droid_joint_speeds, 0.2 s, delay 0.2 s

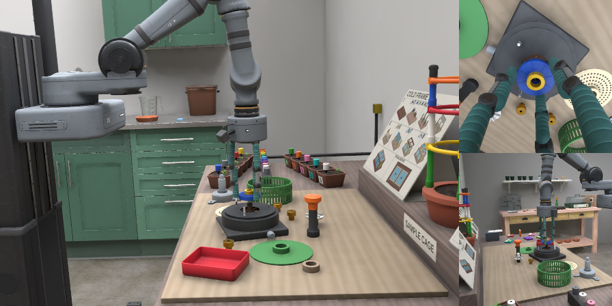R joints 14 -19 46 126 -2 9 -87, 509 -10 114, 0 0 -100, -100 1 0, 54. Torso joints 883. Base. Camera 514 -1223 439, -4 98 -18, 100 4 -4

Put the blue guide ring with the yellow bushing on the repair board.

[-0.18, 0.04, 0.06, -0.50, -0.13, 0.51, 0.02, 0.62, 0.000, 0.000, 0.000, 0.00]
